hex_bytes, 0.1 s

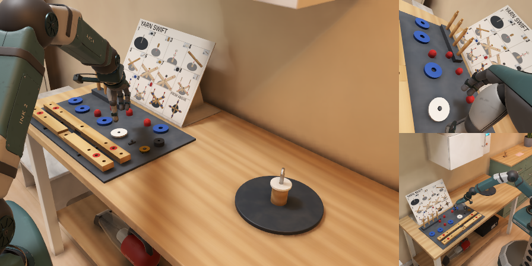R -238 557 1109, 0 100 0, 16 0 99, 64, tips 15 7 125, 24 86 126, 7 87 126. Base. Camera 655, 1 49 87, 100 -1 0

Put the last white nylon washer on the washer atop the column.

82080F85C8098087ED535800800800800800800800800800800800800
